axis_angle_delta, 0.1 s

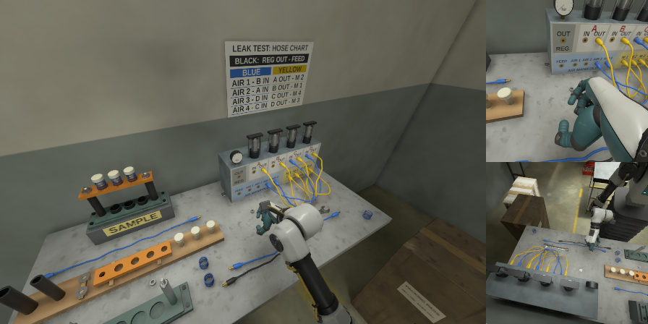R 432 -236 965, 22 45 -86, 90 -43 1, 18, tips 17 24 106, 17 70 108, 7 43 74, -10 40 66, -21 39 59. Base. Head -22 33. Camera 82 -38 1500, 77 -31 -56, -38 -93 0

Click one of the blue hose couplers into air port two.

position: -3.6 3.1 -2.9; rotation: 0.15 -0.04 0.99 13.2; gripper: 1.7; thumb: 0.0 0.0 0.0; middle: 0.0 0.0 0.0; ring: 0.0 0.0 0.0; little: 0.0 0.0 0.0
base: 0.0 0.0 0.0
